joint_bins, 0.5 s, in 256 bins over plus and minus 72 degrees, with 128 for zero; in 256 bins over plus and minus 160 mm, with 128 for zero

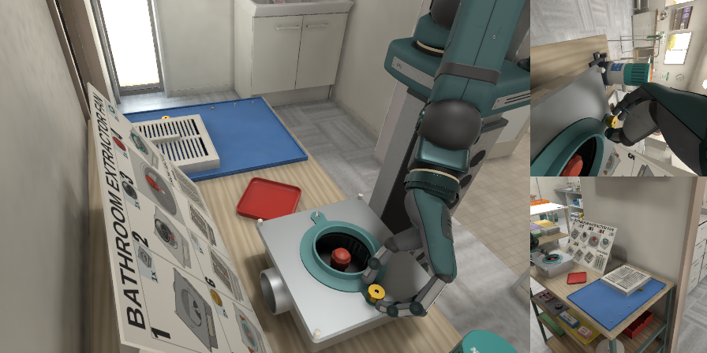R joints -40 44 103 -19 -59, 569 401 102, 66 -12 -74, 11 99 -6, 27, tips 15 26 124, 21 67 125, 4 67 125. Torso joints 713. Base. Camera 837 544 496, -38 -67 -64, -89 45 5

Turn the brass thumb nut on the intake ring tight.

128 128 128 129 130 41 129 130 128 128 122 128 128 122 129 128 128 128 128
